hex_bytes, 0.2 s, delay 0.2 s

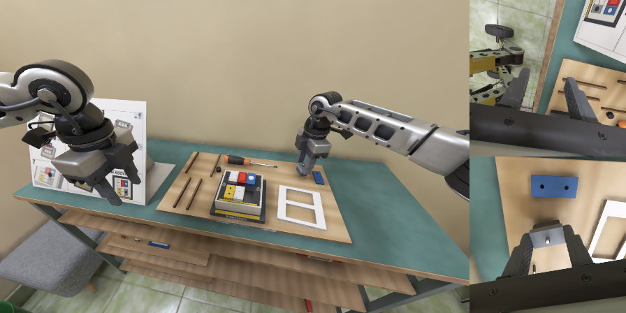R 234 351 403, 0 100 0, 9 0 -100, 43. L -238 264 226, 0 100 0, 18 0 98, 49. Base. Camera 1207, 0 61 79, 100 0 0

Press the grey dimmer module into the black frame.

66A8EF6F18077FF88BB3D8008008008008008008EA800800800
